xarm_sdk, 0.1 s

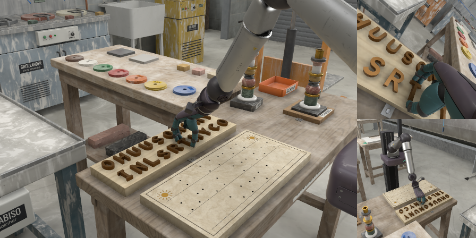R 671 -3 45, 0 0 -100, 100 8 0, 46, tips 15 16 125, 24 77 125, 6 77 125, -10 40 66, -22 39 59. Base. Camera -52 713 601, 66 -62 -43, -68 -73 1
arm.set_servo_cartesian([670.6, -2.8, 44.7, 180.0, 0.2, 94.8])
arm.set_gripper_position(406)
arm.move_thumb(14.9, 16.1, 124.5)
arm.move_index(23.8, 76.7, 125.4)
arm.move_middle(5.9, 77.0, 125.4)
arm.move_ring(-9.6, 40.0, 65.7)
arm.move_little(-21.7, 39.1, 59.3)
base.move(0.0, 0.0, 0.0)

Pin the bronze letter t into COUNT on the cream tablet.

arm.set_servo_cartesian([670.0, -3.0, 43.2, 180.0, 0.2, 94.8])
arm.set_gripper_position(244)
arm.move_thumb(15.0, 19.7, 124.5)
arm.move_index(23.8, 70.5, 125.5)
arm.move_middle(5.9, 70.7, 125.4)
arm.move_ring(-9.8, 39.9, 66.1)
arm.move_little(-21.5, 39.1, 59.2)
base.move(-0.1, 0.0, 0.0)
